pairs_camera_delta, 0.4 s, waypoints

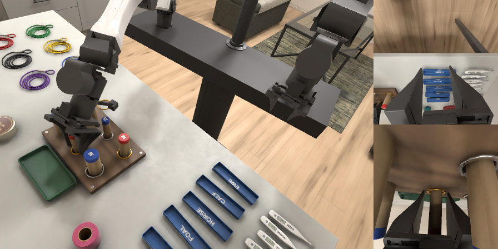R -288 57 624, -44 89 11, 85 45 -26, 39. L 250 -34 628, -29 75 59, 79 54 -30, 48. Camera 574, 14 -65 -75

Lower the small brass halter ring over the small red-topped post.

R: position x=+5 y=-28 z=-15 rotation rx=-0.4 ry=-0.2 rz=-0.1 grip=+20 | L: position x=-1 y=+0 z=-1 rotation rx=-0.7 ry=-0.2 rz=+0.0
